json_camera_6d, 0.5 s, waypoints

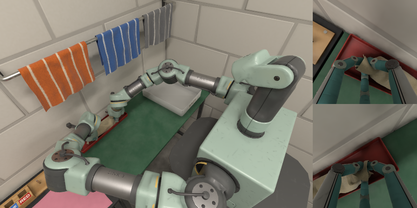R -254 70 1015, -30 38 88, 93 31 18, 3, tips 0 -10 143, 6 3 142, -10 5 143. L -377 185 911, -38 46 80, -31 -88 35, 5, tips 0 11 144, 8 -4 142, -9 -5 143. Base. Camera 1625, -3 -70 -72
{"right": {"position": [-0.254, 0.070, 1.015], "rotation": [0.204, -0.873, 0.443, 0.932, 0.311, 0.185], "gripper": 0.003, "thumb": [0.000, -0.010, 0.143], "index": [0.006, 0.003, 0.142], "middle": [-0.010, 0.005, 0.143]}, "left": {"position": [-0.377, 0.185, 0.911], "rotation": [-0.871, 0.115, -0.478, -0.311, -0.882, 0.353], "gripper": 0.005, "thumb": [0.000, 0.011, 0.144], "index": [0.008, -0.004, 0.142], "middle": [-0.009, -0.005, 0.143]}, "base": [0.000, 0.000, 0.000]}

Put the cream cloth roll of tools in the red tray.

{"right": {"position": [-0.254, 0.071, 1.016], "rotation": [0.204, -0.873, 0.443, 0.932, 0.311, 0.184], "gripper": 0.012, "thumb": [0.000, -0.019, 0.146], "index": [0.017, 0.010, 0.146], "middle": [-0.017, 0.010, 0.146]}, "left": {"position": [-0.377, 0.186, 0.911], "rotation": [-0.871, 0.115, -0.478, -0.311, -0.882, 0.353], "gripper": 0.012, "thumb": [0.000, 0.020, 0.147], "index": [0.017, -0.009, 0.147], "middle": [-0.017, -0.009, 0.147]}, "base": [0.000, 0.000, 0.000]}
